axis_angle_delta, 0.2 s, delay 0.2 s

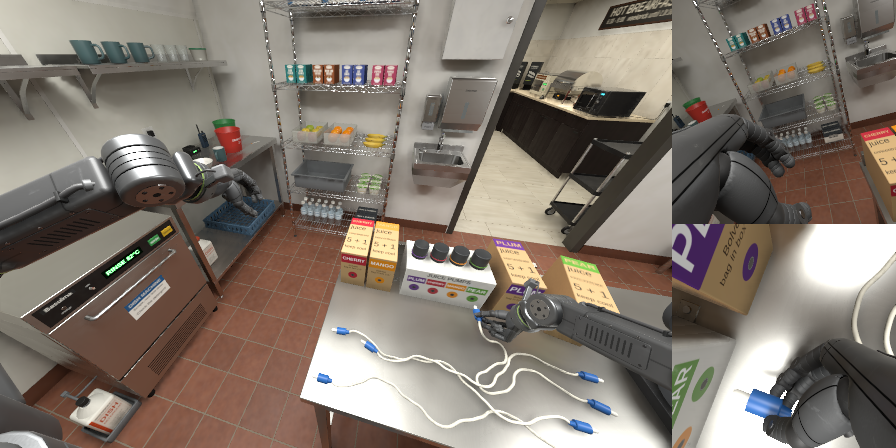R 591 -301 61, 38 72 -58, -10 -59 -80, 12, tips 12 27 104, 19 53 105, 5 51 104, -8 35 47, -18 35 43. L 481 287 429, 31 -31 -90, -92 -33 -21, 32, tips 13 -17 104, 20 -62 105, 5 -62 105, -8 -34 55, -18 -33 50. Base. Camera 138 22 681, 77 20 -60, 25 -97 0

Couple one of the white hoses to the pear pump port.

right position: 0.4 0.0 0.0; rotation: 0.31 -0.04 -0.95 0.7; gripper: 0.0; thumb: 0.2 1.6 -0.5; index: -0.1 -1.1 -0.4; middle: 0.0 -0.6 -0.3; ring: -0.1 0.1 0.0; little: 0.0 0.0 0.0
left position: 0.0 0.0 0.0; gripper: 3.2; thumb: 0.0 0.0 0.0; index: 0.0 0.0 0.0; middle: 0.0 0.0 0.0; ring: 0.0 0.0 0.0; little: 0.1 0.0 0.0
base: 0.0 0.0 0.0
